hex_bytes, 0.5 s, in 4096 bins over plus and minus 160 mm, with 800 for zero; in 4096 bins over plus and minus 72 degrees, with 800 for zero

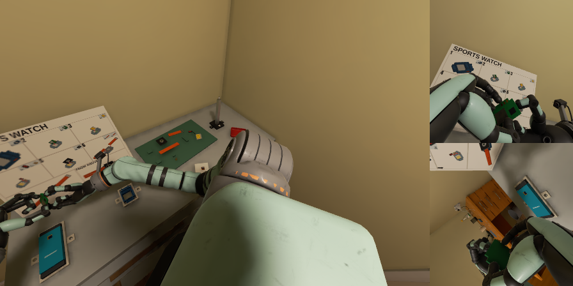R -443 418 147, -64 -54 -54, -44 84 -32, 21, tips 14 15 91, 14 62 92, 6 37 56. L -442 420 151, 48 31 82, 82 18 -55, 18, tips 14 -17 91, 14 -58 92, 5 -37 62. Base. Head -67 46. Camera 1440, 4 74 68, 100 -6 0

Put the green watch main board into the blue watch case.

800800800800800800EB3800800800800800800800800800800800800800800800F6980B7897F280C81B7E68007FF7C4800800800800800
